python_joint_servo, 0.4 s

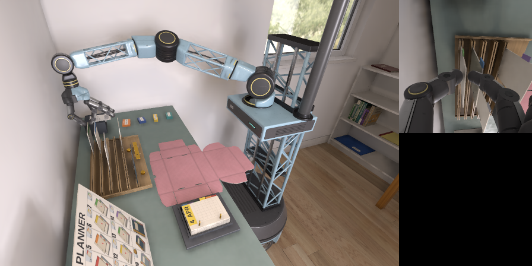R joints 35 72 64 51 -53 88 -172, 904 -175 168, -11 9 -99, -99 -3 11, 7, tips 0 -17 176, 30 125 157, 0 14 178, -30 124 157. Torso joints 504. Base. Camera 728 865 717, -31 -78 -55, -94 35 3
arm.servo_j([0.611, 1.255, 1.114, 0.895, -0.925, 1.533, -2.998])
arm.gripper.move(0.007)
arm.move_thumb(0.000, -0.017, 0.176)
arm.move_index(0.030, 0.125, 0.157)
arm.move_middle(0.000, 0.014, 0.178)
arm.move_ring(-0.030, 0.124, 0.157)
torso.move(0.504)
base.move(0.000, 0.000, 0.000)

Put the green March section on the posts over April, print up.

arm.servo_j([0.611, 1.267, 1.105, 0.901, -0.928, 1.513, -2.997])
arm.move_thumb(0.000, -0.016, 0.176)
arm.move_index(0.030, 0.125, 0.156)
